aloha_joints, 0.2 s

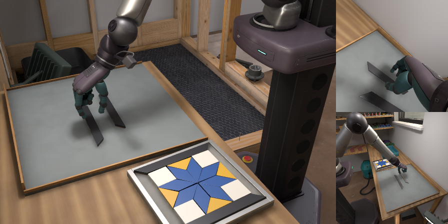R joints 21 52 22 97 65 -8 -84, 631 -11 63, 0 0 -100, 100 7 0, 19, tips 15 23 125, 15 71 125, 6 43 74, -10 40 66, -22 39 60. Torso joints 692. Base. Camera 794 858 650, -34 -75 -57, -91 41 0
[0.362, 0.908, 0.384, 1.694, 1.139, -0.141, -1.467, 0.20, 0.015, 0.023, 0.125, 0.015, 0.071, 0.125, 0.006, 0.043, 0.074, -0.010, 0.040, 0.066, -0.022, 0.039, 0.060, 0.692, 0.000, 0.000, 0.000]

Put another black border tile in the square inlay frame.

[0.404, 0.942, 0.419, 1.675, 1.136, -0.198, -1.456, 0.20, 0.015, 0.023, 0.125, 0.014, 0.071, 0.125, 0.006, 0.043, 0.074, -0.010, 0.039, 0.066, -0.021, 0.039, 0.059, 0.691, 0.000, 0.000, 0.000]
